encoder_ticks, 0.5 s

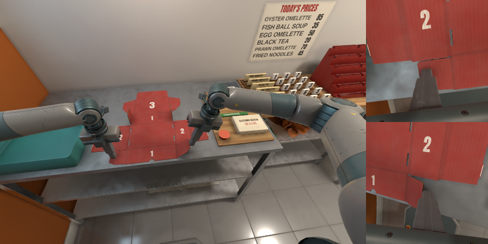R joints 71 40 -81 113 -99 75 -109, 541 -106 867, 0 31 -95, 0 -95 -31, 0. L joints 81 48 -98 113 78 -79 67, 540 247 835, 0 1 -100, 0 -100 -1, 0. Torso joints 703. Base. Head -7 46. Camera 133 -13 1430, 69 -9 -72, -13 -99 0
2856,2508,1122,3334,921,2901,806,0,2973,2591,928,3333,2936,1148,2811,0,703,0,0,2048,1964,2570

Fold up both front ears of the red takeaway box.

2908,2336,1083,3280,892,2994,932,0,2970,2591,928,3332,2938,1154,2808,0,702,0,0,2049,1964,2571
